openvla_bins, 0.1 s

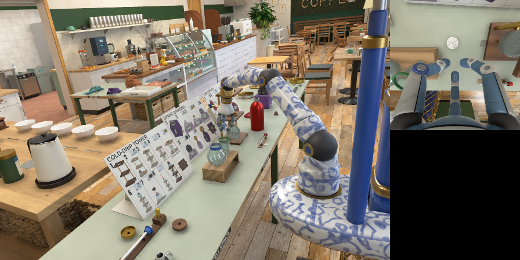R 164 -12 1553, -2 91 42, 84 -21 50, 23, tips 0 -20 147, 17 10 147, -17 10 147. Base. Camera 1535, -12 -92 -36

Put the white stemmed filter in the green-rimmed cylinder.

121 130 130 125 130 125 42 128 128 128 128 128 128 128 128 128 128 128 128
